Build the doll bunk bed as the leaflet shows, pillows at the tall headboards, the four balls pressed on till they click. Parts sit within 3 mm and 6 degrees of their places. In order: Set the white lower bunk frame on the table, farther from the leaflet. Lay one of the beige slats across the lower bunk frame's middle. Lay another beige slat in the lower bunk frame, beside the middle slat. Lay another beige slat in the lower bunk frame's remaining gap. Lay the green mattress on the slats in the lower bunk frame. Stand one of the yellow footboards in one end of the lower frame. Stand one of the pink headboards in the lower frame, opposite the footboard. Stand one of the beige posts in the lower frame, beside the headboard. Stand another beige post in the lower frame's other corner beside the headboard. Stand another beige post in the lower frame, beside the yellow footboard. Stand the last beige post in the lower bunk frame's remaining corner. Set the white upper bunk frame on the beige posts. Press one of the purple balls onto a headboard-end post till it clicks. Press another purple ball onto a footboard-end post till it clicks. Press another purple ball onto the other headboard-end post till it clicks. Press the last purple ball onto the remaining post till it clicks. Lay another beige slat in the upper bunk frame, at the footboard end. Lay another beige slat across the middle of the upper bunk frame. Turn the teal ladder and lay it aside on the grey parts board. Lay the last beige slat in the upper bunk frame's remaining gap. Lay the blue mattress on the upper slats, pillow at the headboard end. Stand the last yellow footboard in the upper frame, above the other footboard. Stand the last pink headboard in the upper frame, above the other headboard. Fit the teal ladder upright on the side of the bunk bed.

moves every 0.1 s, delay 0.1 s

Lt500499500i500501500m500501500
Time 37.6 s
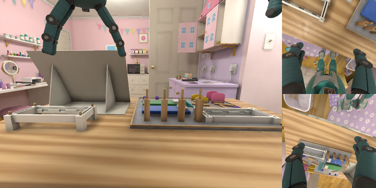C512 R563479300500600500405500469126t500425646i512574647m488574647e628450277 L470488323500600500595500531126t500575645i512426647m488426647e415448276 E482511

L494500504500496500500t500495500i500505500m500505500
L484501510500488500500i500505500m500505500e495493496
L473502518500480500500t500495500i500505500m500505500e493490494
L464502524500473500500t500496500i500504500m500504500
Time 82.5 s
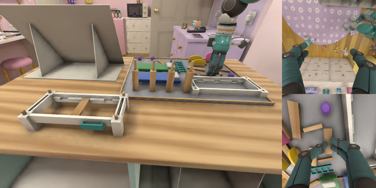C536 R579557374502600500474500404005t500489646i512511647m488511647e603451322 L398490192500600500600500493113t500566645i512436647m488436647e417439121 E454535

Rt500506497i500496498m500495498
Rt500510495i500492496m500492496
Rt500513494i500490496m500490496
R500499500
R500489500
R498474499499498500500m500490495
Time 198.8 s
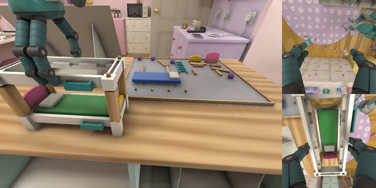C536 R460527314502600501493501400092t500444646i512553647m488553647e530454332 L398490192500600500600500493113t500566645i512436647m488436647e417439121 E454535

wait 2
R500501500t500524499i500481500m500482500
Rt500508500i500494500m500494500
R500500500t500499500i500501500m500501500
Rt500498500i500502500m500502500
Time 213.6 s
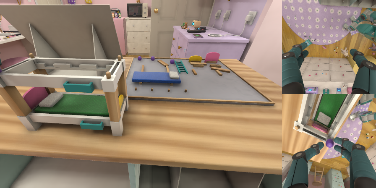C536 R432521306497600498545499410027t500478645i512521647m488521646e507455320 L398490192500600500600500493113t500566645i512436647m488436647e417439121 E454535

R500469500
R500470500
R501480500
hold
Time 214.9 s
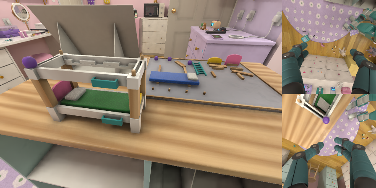C536 R432508306497600498544500410027t500478645i512522647m488522646e510448319 L398490192500600500600500493113t500566645i512436647m488436647e416439123 E454535

B506504565
B506504559
B505503549
B503501532
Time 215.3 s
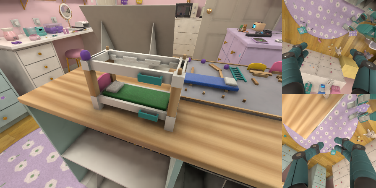C536 R432508306497600498544500410027t500478645i512522647m488522646e509448319 L398490192500600500600500493113t500566645i512436647m488436647e416438123 E454535

B501500515
hold
hold
hold
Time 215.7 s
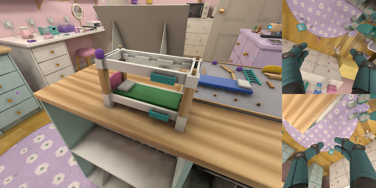C536 R432508306497600498544500410027t500478645i512522647m488522646e507448319 L398490192500600500600500493113t500566645i512436647m488436647e417438121 E454535

hold
hold
hold
R500488500t500499500i500501500m500501500
R502474501
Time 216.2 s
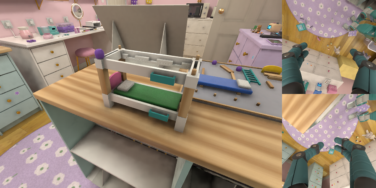C536 R432508306497600498544500410027t500478645i512522647m488522646e507448319 L398490192500600500600500493113t500566645i512436647m488436647e417439121 E454535

R512463508501498500500
R524462517501496499500
R536471527501495498500
R545485534501494498500
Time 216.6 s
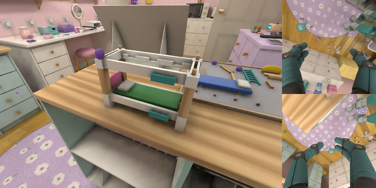C536 R435496308497600499546500411029t500477645i512522647m488522647e512441320 L398490192500600500600500493113t500566645i512436647m488436647e417439121 E454535

R550495537501494498500
R550499537502494498500
R550500537502494498500
R549500537502493498500
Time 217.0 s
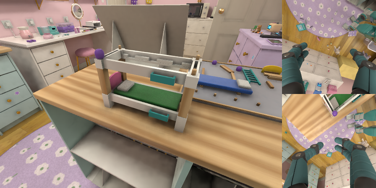C536 R457490325500600501554501416029t500477645i512523647m488523647e532440329 L398490192500600500600500493113t500566645i512436647m488436647e417439121 E454535

R549500537501493498500
R549500537502494498500
R549501537502494498500
R549501537502494498500e543499499
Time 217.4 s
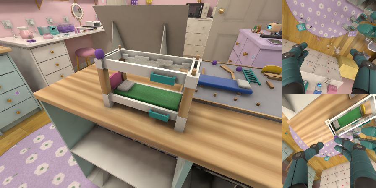C536 R479490341502600504562502422029t500477645i512523647m488523647e552441334 L398490192500600500600500493113t500566645i512436647m488436647e417438121 E454535

R549500537502494498500e541498496
R549499537502494499500
R549500537502494499500
R550501537503493498500
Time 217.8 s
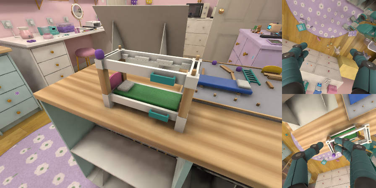C536 R501490357503600506569502428029t500477645i512523647m488523647e570441332 L398490192500600500600500493113t500566645i512436647m488436647e417439121 E454535

R549500537503493499500
R549500537502494499500
R550501537502494499500
R549501538503494499500
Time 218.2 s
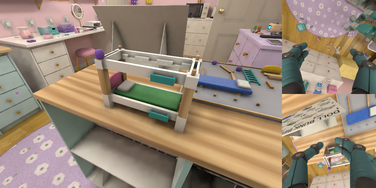C536 R523490373504599510576503435029t500477645i512523647m488523647e584442329 L398490192500600500600500493113t500566645i512436647m488436647e417439121 E454535

R549502538503494499500
R550504537503494499500
R549507537503494499500
R548510537503493499500
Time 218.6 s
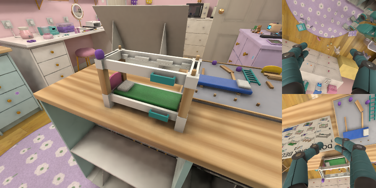C536 R542491387504599513581504442029t500477645i512523647m488523647e591443326 L398490192500600500600500493113t500566645i512436647m488436647e417439121 E454535

R548516537503493499500
R546521535503494499500e500505501
R542529533503495499500e496508503
R538535530503495499500e493514507
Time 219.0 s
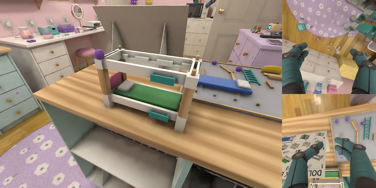C536 R566498404504599516587504451029t500477645i512523647m488523647e593446326 L398490192500600500600500493113t500566645i512436647m488436647e417439121 E454535

R532545525503495499500e492518509
R523554519502496500500
R513558512502498500500
R506563506
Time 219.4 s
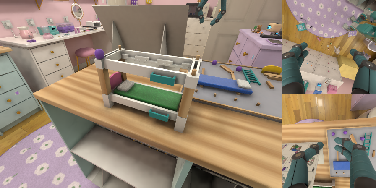C536 R580516415503598519590505457029t500477645i512523647m488523647e589453330 L398490192500600500600500493113t500566645i512436647m488436647e417439121 E454535

R502561503501499500500
R500559501
R499547500
R499533500
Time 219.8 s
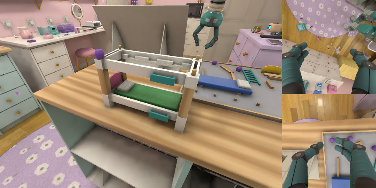C536 R582540416503598520591505459029t500477645i512523647m488523647e585466333 L398490192500600500600500493113t500566645i512436647m488436647e417439121 E454535

R500517500
hold
hold
hold
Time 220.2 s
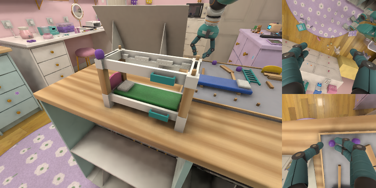C536 R582552416503598521591505459029t500477645i512523647m488523647e583472333 L398490192500600500600500493113t500566645i512436647m488436647e417439121 E454535

hold
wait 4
R502507497
R503513494500500499500
R503515495
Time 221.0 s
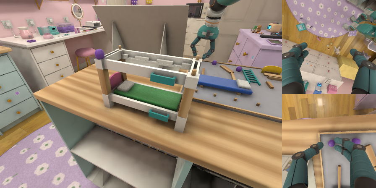C536 R582553416503598521591506459029t500477645i512523647m488523647e584472333 L398490192500600500600500493113t500566645i512436647m488436647e417439121 E454535

R501514498
R500509499
hold
R500500500
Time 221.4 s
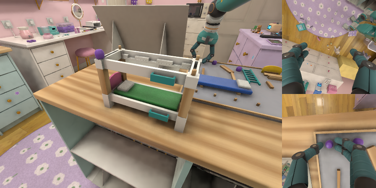C536 R583558414504598521591505459029t500477645i512523647m488523647e584474333 L398490192500600500600500493113t500566645i512436647m488436647e417439121 E454535

hold
Rt500504500i500495500m500496500
Ri500494500m500495500
Rt500505500i500494500m500495500
Rt500505500i500494500m500495500
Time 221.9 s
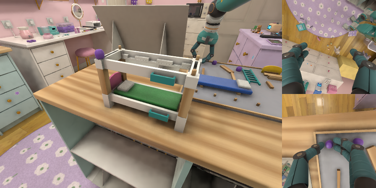C536 R583558414504598521591505459022t500480645i512518647m488519647e584474333 L398490192500600500600500493113t500566645i512436647m488436647e417439121 E454535

Rt500504500i500494500m500495500
Rt500505500i500494500m500495500
Rt500502499i500498499m500498499
Rt500507497i500495497m500495498
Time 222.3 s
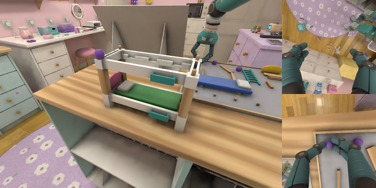C536 R583558415504598521591505459015t500483646i512514648m488516647e584474333 L398490192500600500600500493113t500566645i512436647m488436647e417439121 E454535

Rt500512495i500492496m500492496
Rt500513494i500491496m500490496
Rt500512495
R500498500
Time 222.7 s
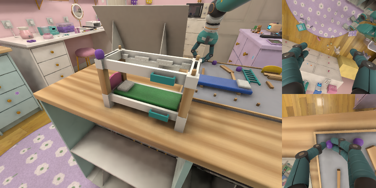C536 R583558414504598521591505459012t500485645i512513646m488515646e584474333 L398490192500600500600500493113t500566645i512436647m488436647e417439121 E454535

R500488499
R500475498
R498459496
R496447491
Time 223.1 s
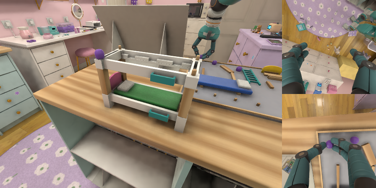C536 R582551414504598521591505459012t500485645i512512646m488515646e586470332 L398490192500600500600500493113t500566645i512436647m488436647e417439121 E454535

R493442483
R489445475
R484450467
R482456462
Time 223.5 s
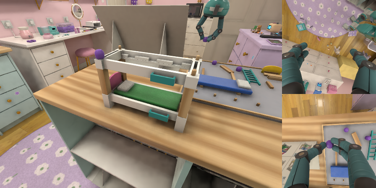C536 R578527406504598522591505459012t500485645i512513646m488515646e597453326 L398490192500600500600500493113t500566645i512436647m488436647e417439121 E454535

R481464459499499500500
R482472462
R488484476
hold
